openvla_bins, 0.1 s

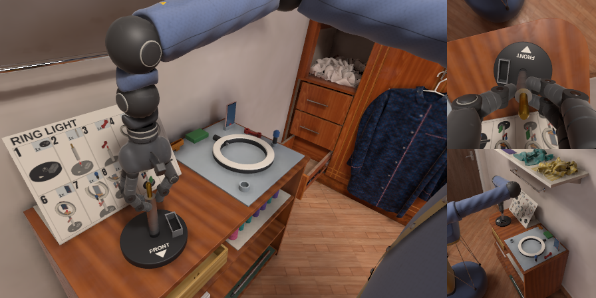R -177 120 629, -6 82 56, -84 26 -48, 13, tips 0 -19 176, 15 16 177, -15 19 177. Base. Camera 617, 7 -83 -56

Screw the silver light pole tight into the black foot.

128 128 128 126 159 148 0 128 128 128 128 128 128 128 128 128 128 128 128
